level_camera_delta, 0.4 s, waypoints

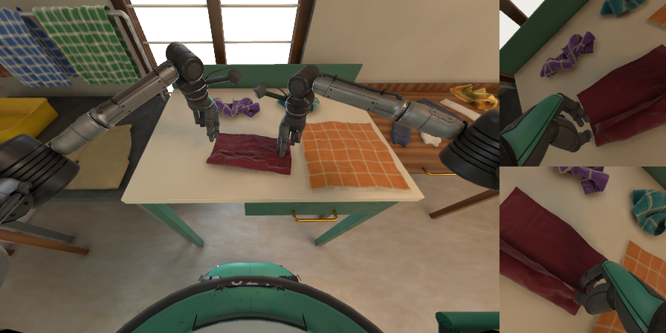R 107 415 351, -8 79 -60, 11 61 79, 0, tips 16 44 122, 24 54 125, 6 53 124, -10 43 56, -22 42 51. L -119 374 389, 0 91 -42, 0 -42 -91, 12, tips 15 -34 124, 24 -61 126, 6 -60 126, -10 -41 66, -21 -39 60. Base. Head 0 48. Camera 1303, 0 81 58, 100 0 0

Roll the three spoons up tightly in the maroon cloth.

R501498499474501504500t501508497i498494498m500497499r500500500l501499501 L500500500500500500501t500501500i500500500m500500500r500500500l500500500 B500500500
